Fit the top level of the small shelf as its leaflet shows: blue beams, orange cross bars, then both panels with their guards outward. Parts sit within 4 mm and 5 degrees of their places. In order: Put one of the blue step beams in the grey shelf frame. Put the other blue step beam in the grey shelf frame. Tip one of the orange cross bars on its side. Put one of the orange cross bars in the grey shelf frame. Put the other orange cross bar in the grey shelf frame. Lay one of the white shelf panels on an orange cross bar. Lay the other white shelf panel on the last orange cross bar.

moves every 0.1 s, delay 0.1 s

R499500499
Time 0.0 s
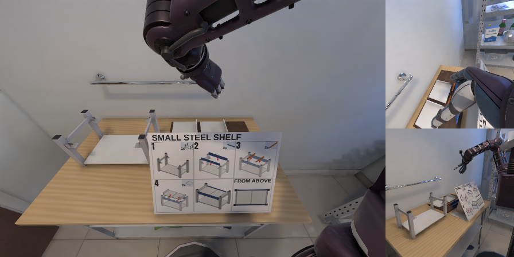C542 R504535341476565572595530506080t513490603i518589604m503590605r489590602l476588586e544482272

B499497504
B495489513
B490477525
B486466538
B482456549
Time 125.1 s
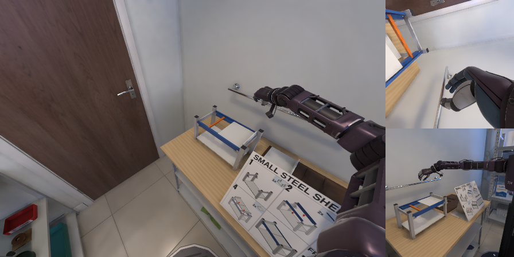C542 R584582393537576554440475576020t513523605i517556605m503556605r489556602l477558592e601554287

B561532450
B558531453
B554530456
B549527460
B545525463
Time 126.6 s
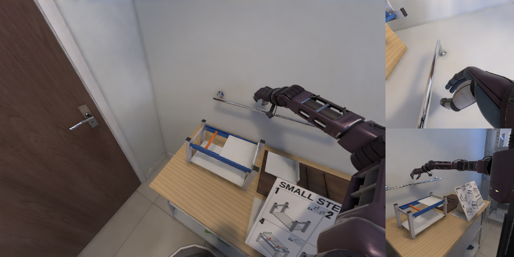C542 R583582393536576554440475576020t513523605i517556605m503556605r489556602l477558592e599554288

hold
hold
hold
R503498488497509501500
R508499478494518502500
R512504470492524503500
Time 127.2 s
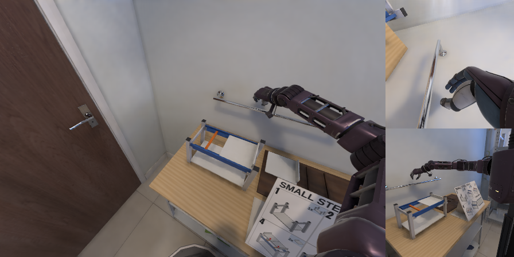C542 R584582390539578549446476581020t513523605i517556605m503556605r489556602l477558592e601554286

R513511469492526504500
R513517469493526505500
R513521470493526506500
R513522470493526506500
R514523470493527507500
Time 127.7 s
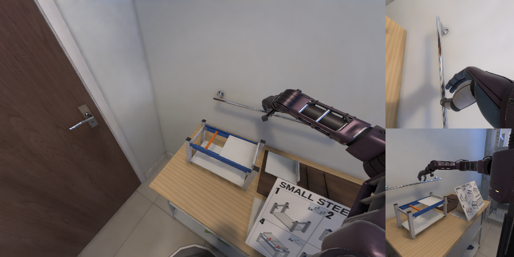C542 R592591373547586517491485599020t513523605i517556605m503556605r489556602l477558592e603555282

R515523471494527507500
R516524473495526508500
R517523475496526508500
R518523476496526509500
R519522478497526509500
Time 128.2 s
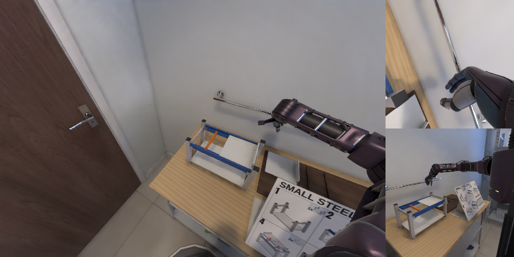C542 R600603360536593491536495593020t513523605i517556605m503556605r489556602l477558592e605557280

R520522480498526509500e502499497
R521522481499526508500e502497497
R522521483500526508500e501499498
R523522484501526509500e501502499
R524522485502526509500
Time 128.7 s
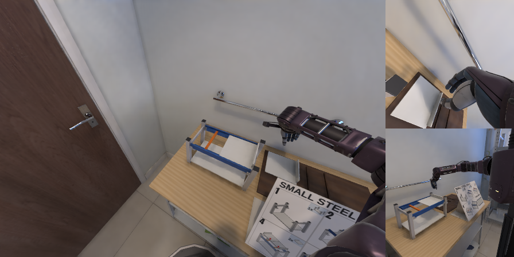C542 R610614351514596478573505568020t513523605i517556605m503556605r489556602l477558592e605557279

R525521487503526508500
R525521488503526507500
R526522489504526507500
R526522490504526507500
R526522490505525507500
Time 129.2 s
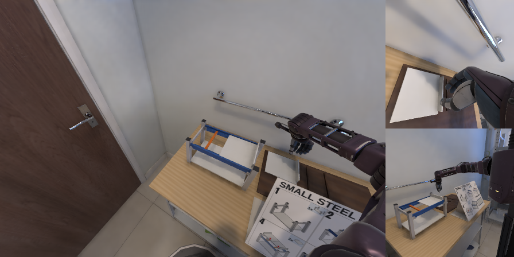C542 R621624346494598481593513535020t513523605i517556605m503556605r489556602l477558592e605560279

R526522490506525506500
R526523490506526505500
R526524490506526505500
R523525491506524504500
R520524491506521503500
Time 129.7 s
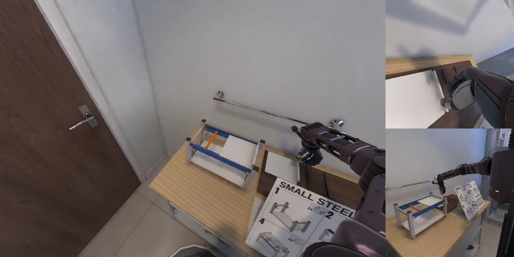C542 R634636342478598497597522494020t513523605i517556605m503556605r489556602l477558592e602565282

R512516494504513501500
hold
hold
hold
hold
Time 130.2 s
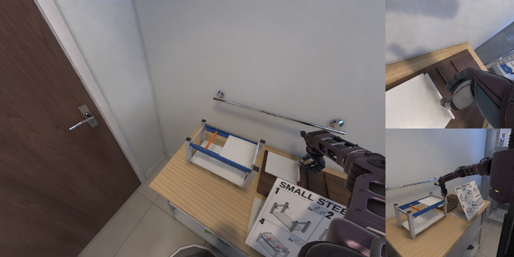C542 R638641340476597505595524480020t513523605i517556605m503556605r489556602l477558592e601568283

R498509499500500500500
R498518499
R498522500
R499518500
R498515499
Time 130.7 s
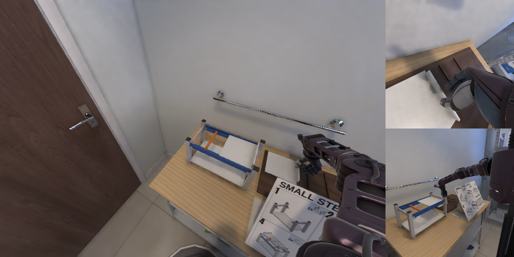C542 R638649340476597505595524480020t513523605i517556605m503556605r489556602l477558592e598573286

R498513499
hold
R499502499
hold
hold
hold
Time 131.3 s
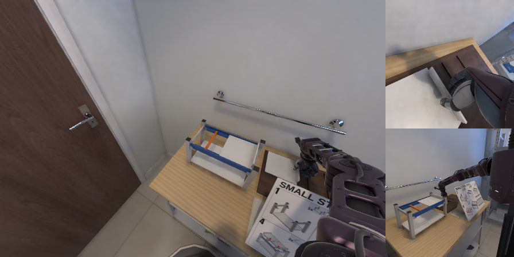C542 R638653340476597505595524480020t513523605i517556605m503556605r489556602l477558592e596575288

R498499499t500506500i500495500m500495500r500495500l500494500
hold
Rt500506500i500495500m500495500r500495500l500494500
Rt500506500i500495500m500495500r500495500l500494500
R499499499t500506500i500495500m500495500r500495500l500494500
Rt500506500m500495500r500495500l500494499
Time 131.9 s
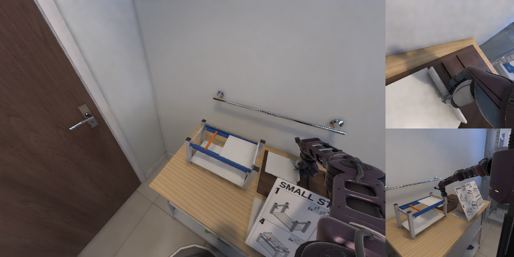C542 R638653340476597505595524480006t513531605i517550606m503549605r489549602l477549592e596575288

Rt500501499i500500499m500495500r500495500l500495499
Rt500505499i500497499m500499500r500495500l500496500
Rt502520492i500488496m501497498
Rt504533482i499481492m501493495
Rt506540473i498476488m501490494
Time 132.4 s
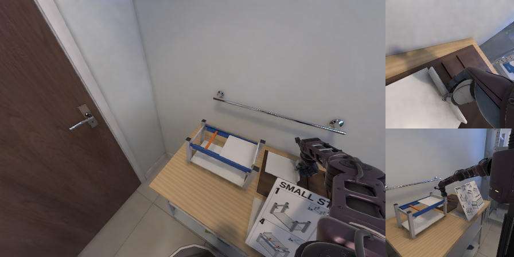C542 R638653340476597505595524480000t514534605i518549606m503545605r489542602l476543592e596575288

Ri497475487
Rt504538475m501489494r501493497
Rt504537475
R499497499m499488493
R499496499r501498499
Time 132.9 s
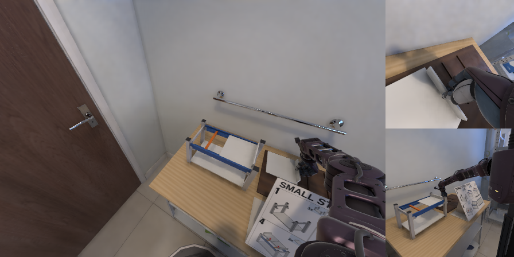C542 R638653340477597505595524480000t516535605i518548606m507546605r489539602l476543592e596575288

R499493499
R498489499t502538474m501491495
R498483499
R498479498m502492496r501497499
R499480498e508486495
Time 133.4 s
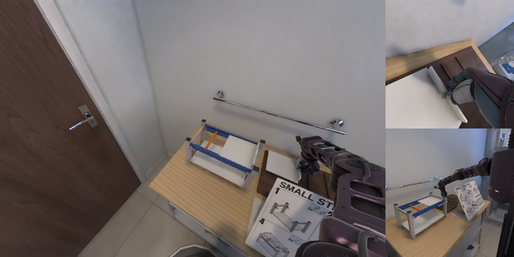C542 R638647340477597505595524480000t515535604i518548606m502543603r490539601l476543592e599571285

hold
hold
R499498499
hold
Rt503537475r500498499
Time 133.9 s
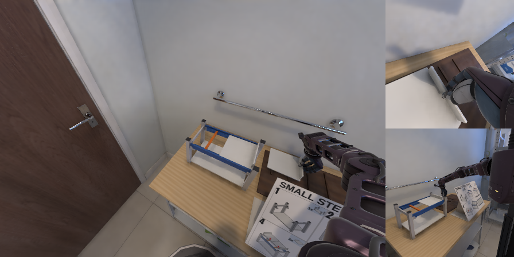C542 R638644340477597505595524480000t516535604i518548606m502543604r490539602l476543592e600569285

R499499499501500501500t502537475
Rt501537475
Rt500538475
Rt499538474
hold
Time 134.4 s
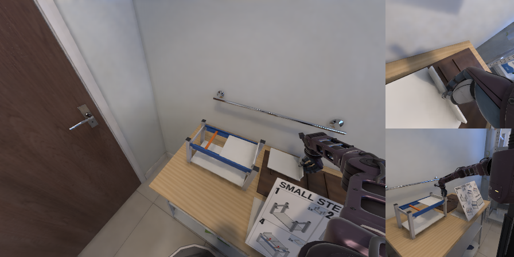C542 R638645340476597505595525480000t515535604i518548606m502543604r490539602l476543592e600569285

hold
hold
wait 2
R495477500502495500500
R492456501505488499500
R488440501508481499500
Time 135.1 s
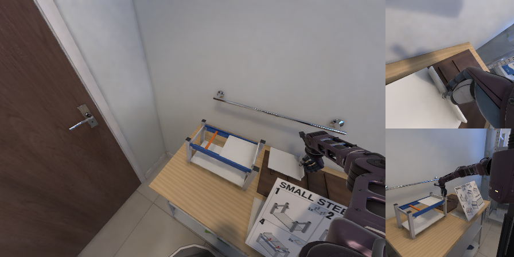C542 R637637340476597506596524487000t515535604i518548606m502543604r490539602l476543592e604564279

R486440500509477500500
R484440502509474502500
R483442504509472503500
R479448506509472503500
R476454507508471503500
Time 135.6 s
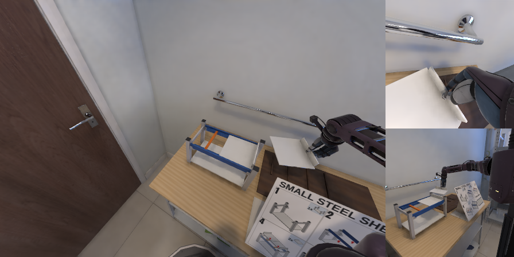C542 R629610343472595509592524532000t515535604i518548606m502544604r490539602l476543592e612554263

R470461508507471504500
R466467510505471504500
R462473512504471504500
R458479513503471503500
R454484514502471503500
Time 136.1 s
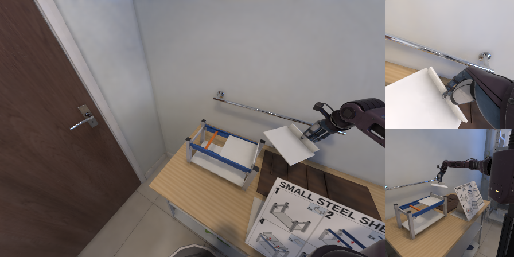C542 R613594347464593501564523573000t515535604i518548606m502544604r490539602l476543592e612552261

R451488515501471503500
R449492516501471502500
R446495516501470501500
R445497516500471501500e489502530
R444498516500471501500e486501534
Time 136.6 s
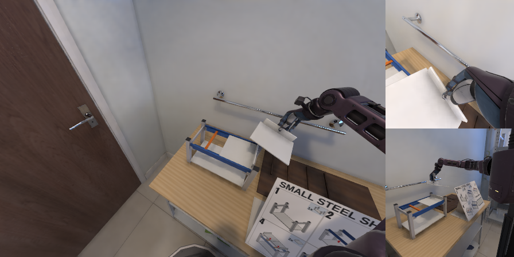C542 R585591355466593483515523596000t515535604i518548606m502544604r490540602l476543592e608554272

R444499517500471501500e483501537
R444499517500471500500e479502537
R443499516500471500500
R442499516500471501500
R442500515499471501500e467500540
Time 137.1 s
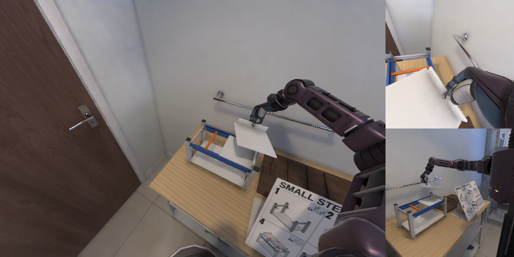C542 R561591362477593470473523593000t515535604i518548606m502544604r490540602l476543592e598555290

R442499515500470500500e463493540
R444499515501471499500
R445500514501471499500
R446503513501471498500
R447504513502471498500
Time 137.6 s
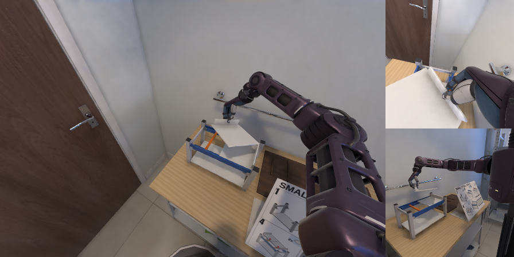C542 R535593370495593464431523569000t515535604i518548606m502544604r490540602l476542592e577554309

R448506512504471497500
R451508511507472496500
R458513508511473495500
R465519506513475494500
R471526504514478495500
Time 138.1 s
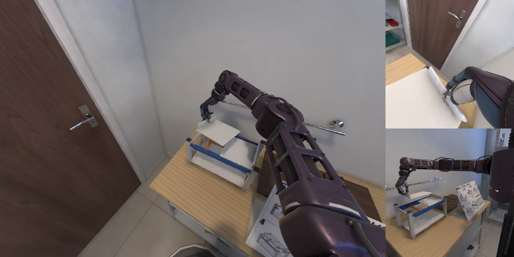C542 R514599376516596479408522533000t515535604i518548606m502544604r490540602l476542592e553554318

R477527503513482496500
R486519501508489497500e493495502
hold
R499499499501500500500
Re498491500
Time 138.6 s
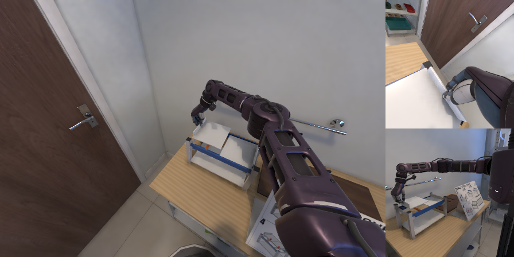C542 R508606377522597494405523520000t515535604i518548606m502544604r490540602l476543592e549553318

R500499499500500500500
hold
hold
R499498498500500499500
R499499497
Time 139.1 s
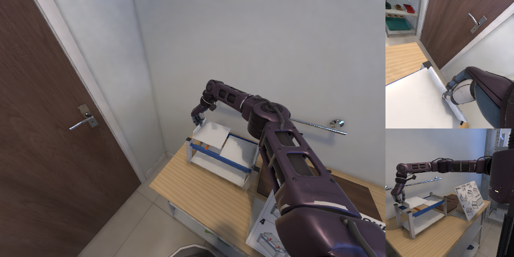C542 R508606378522597494405523520000t515535604i518548606m502544604r490540602l476543592e549554318

R500502497500501499500
R500504496499502499500
R500503497e502493500
R499501497500501500500
R499501498
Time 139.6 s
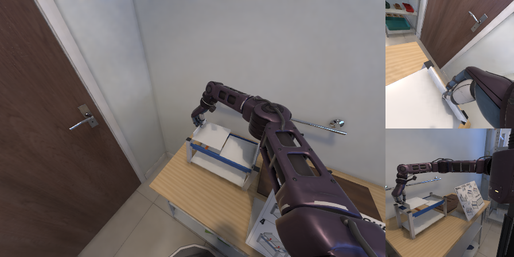C542 R508608377522597493405523521000t515535604i518548606m502544604r490540602l476543592e550554318

R499503498
R499504499e497495501
R499505499e497495501
R499504499
R499505498
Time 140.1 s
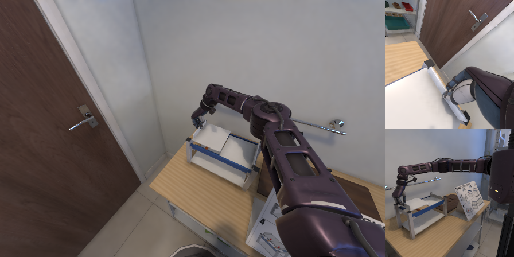C542 R508610377522597493405523522000t515535604i518548606m502544604r490540602l476542592e550553318

R500505498
R500505499
R499505499
R498504499
R498504499
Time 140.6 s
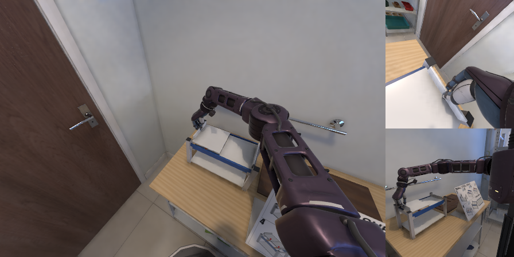C542 R508613377522597493405523522000t515535604i518548606m502544604r490540602l476542592e549555318

R498503499
R498502499
R498502499
R498501498
R498501498
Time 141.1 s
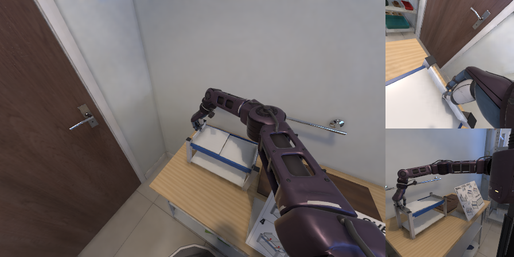C542 R508615377522597493405523522000t515535604i518548606m502544604r490540602l476543592e548556318

R500501500
R500502500
R499502499
R498501497
R499501497
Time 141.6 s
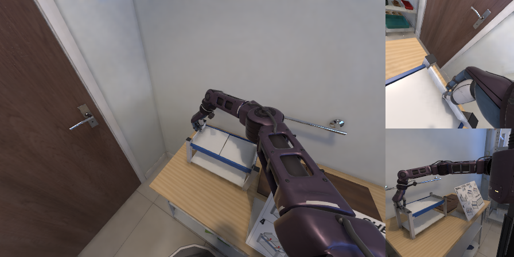C542 R508616377522597493405523522000t515535604i518548606m502544604r490540602l476542592e548557318

hold
hold
R499499499
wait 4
R499498498
hold
R500498498
hold
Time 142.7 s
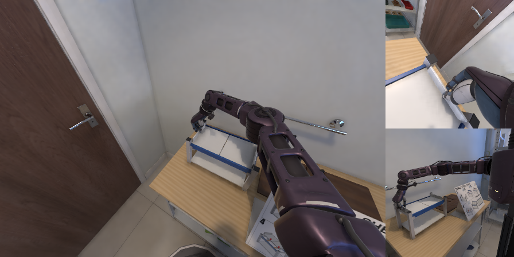C542 R508617377522597493405523522000t515535604i518548606m502544604r490540602l476542592e548557318

hold
hold
Rt500521490i499487495m501496498r500499499
Rt499500500i500499500m500499500r500499500
Rt500498500i500502500m500502500r500502500l500502500
Rt500496500i500504500m499504500r500505500l499504500
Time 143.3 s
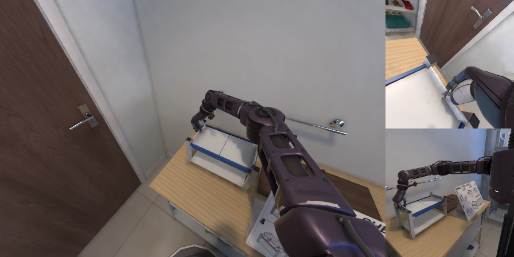C542 R508617377522597493405523522002t515532605i517549606m501544604r490540602l477543592e548557318

Rt499490499i500510499m499511500r500515500l500513500
Rt498476499i500521499m500518501r500524501l500523500
R499500499t498469499i500529499m500529501r499529501l501532498
Rt499467499i500529499m501533501r499534500l500528496
Rm500523500r500520500l500518495
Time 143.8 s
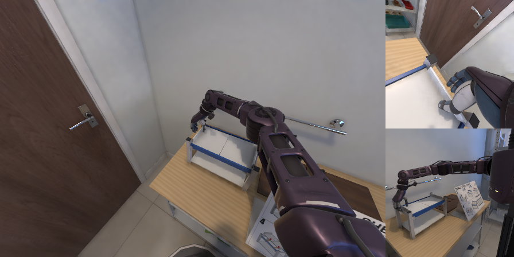C542 R508617377522597493405523522066t513500605i517581606m501576606r489575604l476578591e548557319

Rm502513499r501513499l501509495
Rr501507499l501506497
Rm502502500
Rm501501500l500501500
hold
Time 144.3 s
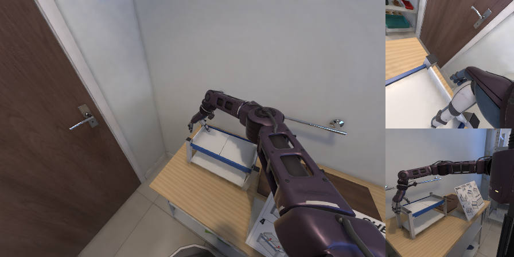C542 R508617377522597493405523522080t513490603i517588605m503590605r490590602l477588586e548558319

hold
hold
Rl500501500
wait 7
R499498499
R499497498
R499492498
R499484499
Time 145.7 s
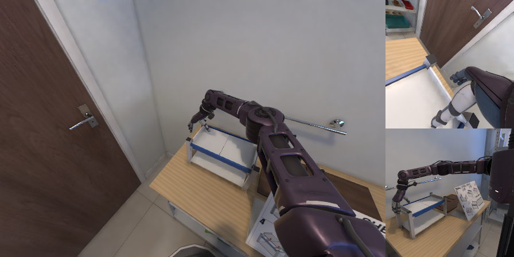C542 R508616377522597493405523522080t513489603i517588605m503590605r490590602l477588586e549557319

R500473499
R500462498
R500455494e509472497
R501452489
R503455481
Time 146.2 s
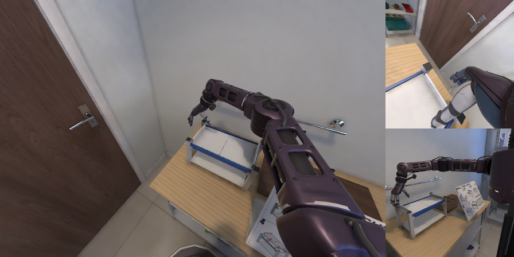C542 R508600376522597493405523522080t513489603i517588605m503590605r490590602l477588586e552546318

R505459473
R507467466
R508475461
R508482458e535485483
R507486459e532487482
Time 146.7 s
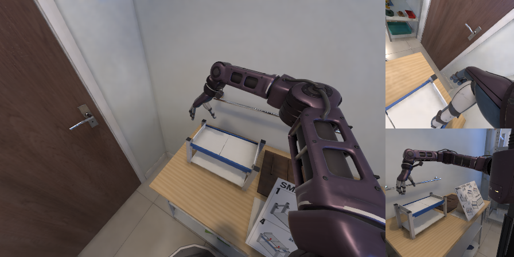C542 R511584362522597493405523522080t513489603i517588605m503590605r490590602l477588586e569536311

R507488462e528488482
R507489464
R505492472
R502496484
hold
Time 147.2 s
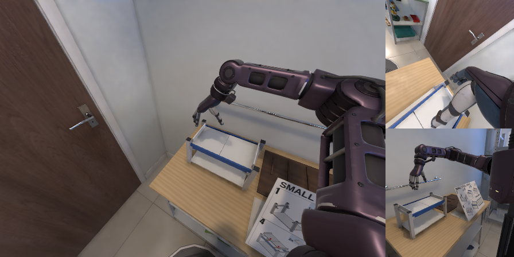C542 R515579346522597493405523522080t513489603i517588605m503590605r490590602l477588586e579533304

hold
hold
hold
hold
hold
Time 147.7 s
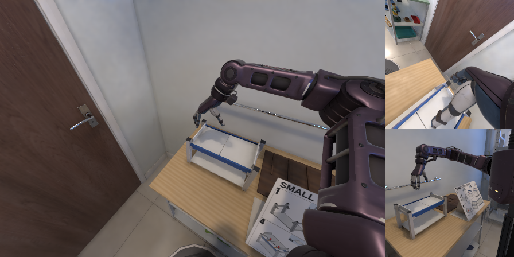C542 R515579345522597493405523522080t513489603i517588605m503590605r490590602l477588586e579533304

hold
hold
hold
hold
hold
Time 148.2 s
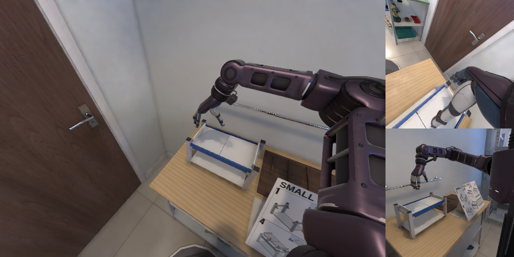C542 R515579345522597493405523522080t513489603i517588605m503590605r490590602l477588586e579533304

done
